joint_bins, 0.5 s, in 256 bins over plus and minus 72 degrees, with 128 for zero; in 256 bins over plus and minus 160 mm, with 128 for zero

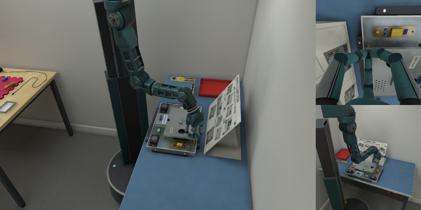R joints -43 6 89 -10 -56 -164, 386 260 79, 0 0 -100, -87 -49 0, 9, tips 0 -12 152, 11 7 152, -11 6 152. Torso joints 825. Base. Camera 1258 -176 1043, -76 21 -62, 30 95 -5

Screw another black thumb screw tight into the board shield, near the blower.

128 128 126 128 130 128 0 128 128 128 128 128 128 128 128 128 128 128 128 128
